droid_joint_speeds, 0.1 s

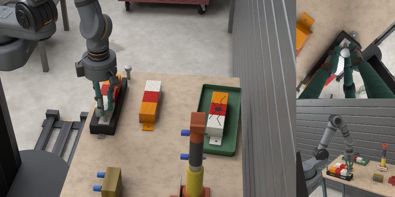R joints 10 22 24 134 -6 26 148, 442 -169 96, 0 0 -100, -12 -99 0, 24. Torso joints 727. Base. Camera 771 -1343 1084, -12 78 -62, 99 14 -2

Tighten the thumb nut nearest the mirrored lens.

[0.13, -0.21, -0.02, 0.03, 0.00, -0.02, -0.88, 0.73, 0.000, 0.000, 0.000, 0.00]
